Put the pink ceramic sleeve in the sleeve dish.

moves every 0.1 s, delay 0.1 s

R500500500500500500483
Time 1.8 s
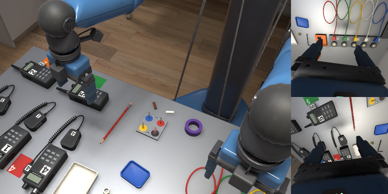C552 R454652375500600500582500442094e500607439 L540633302500600500582500442094e583600365

R505501500499500500500
R512502499498500501467 L500499500
R524504497497500503500
R536507496496500503471
R545509495495500503500
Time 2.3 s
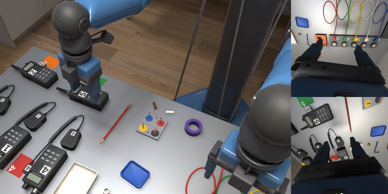C552 R464654374497600496582500442047e507611444 L540633302500600500582500442094e582600365

R549509494495500503481
R549510495495500503500
R548511495495500504500
R548512494495500503500
R548514494495500503500
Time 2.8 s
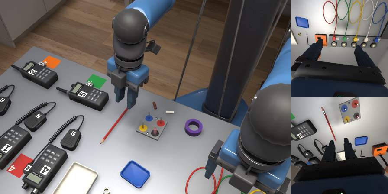C552 R491660371490599486581500442028e519615455 L540633302500600500582500442094e582600365

R544519495495500503500
R538524496495500503500
R527524497496500502500
R513520498496499502500
R504513499
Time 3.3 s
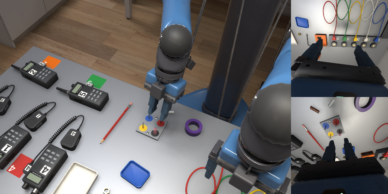C552 R508672369484596478582500442028e523616461 L540633302500600500582500442094e582600365

R501506500499500500500
hold
hold
R500500500
R499504499
R497510498
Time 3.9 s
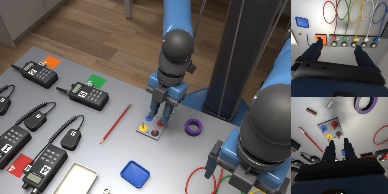C552 R509674369484596477582500442028e523616462 L540633302500600500582500442094e582600365

R495518497
R495522495
R496519495
R497514497
R498511498
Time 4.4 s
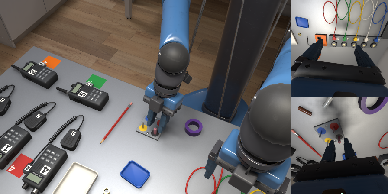C552 R506684367484596478582500442028e523616458 L540633302500600500582500442094e582600365

R499508498
R500504499
hold
hold
R500499500500500500478
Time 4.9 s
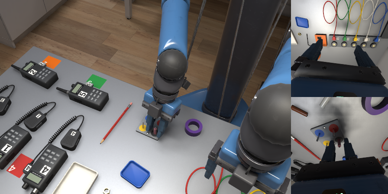C552 R506686366484596477582500442028e523616457 L540633302500600500582500442094e582600365

hold
R500500500
hold
hold
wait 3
R500495501
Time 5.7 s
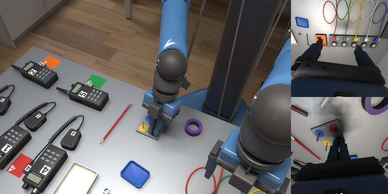C552 R506687366484596477582500442008e523616457 L540633302500600500582500442094e582600365

R500490501
R500486500
R500483500
R500481500
R499480498
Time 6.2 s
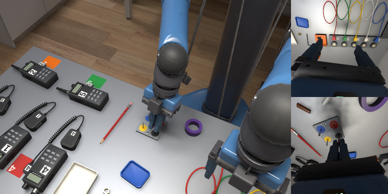C552 R506680366484596477582500442008e523616459 L540633302500600500582500442094e582600365

R496480490
R491481479
R486488467
R482496458
R480500455
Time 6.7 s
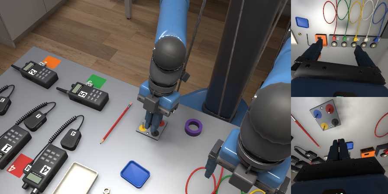C552 R501671355484596477582500442008e520612444 L540633302500600500582500442094e583600365

R480502455
R484511461
R488520471
R493521484
R497517494
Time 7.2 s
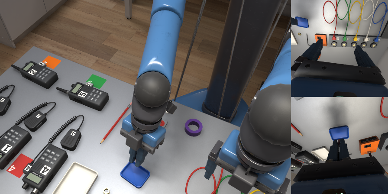C552 R492677334484596478582500442008e515602423 L540633302500600500582500442094e583600365

R500510500
hold
hold
hold
R500505500
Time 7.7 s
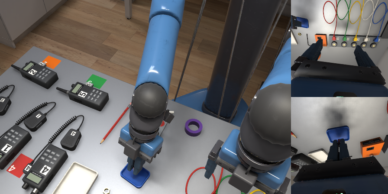C552 R492681334484596478582500442008e515601422 L540633302500600500582500442094e583600365

R500510500
R500512500
R500512500
R500509500
R500505500
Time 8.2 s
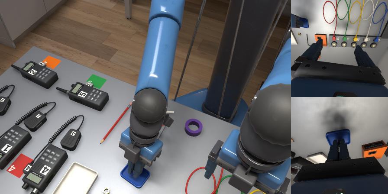C552 R492687333484596478582500442008e514599419 L540633302500600500582500442094e582600365

hold
R500501501
hold
hold
R500500501500500500522
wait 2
